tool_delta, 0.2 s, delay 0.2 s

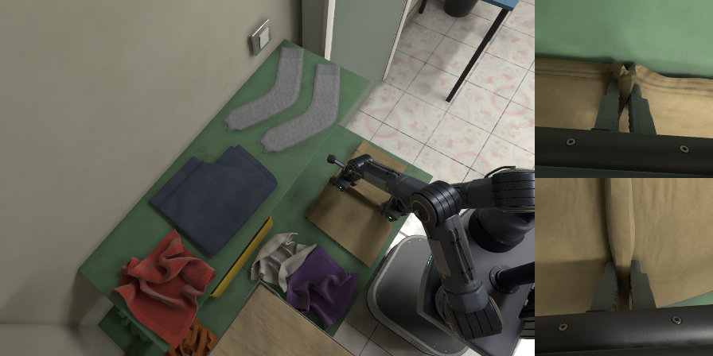R 306 1269 413, -28 94 20, 59 0 81, 12. L 153 1268 526, -24 95 18, 59 0 81, 9. Base. Camera 2070, -9 91 40, 100 10 0

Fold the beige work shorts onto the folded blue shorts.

R500500500500500500493 L499499502500500500495 B500500500
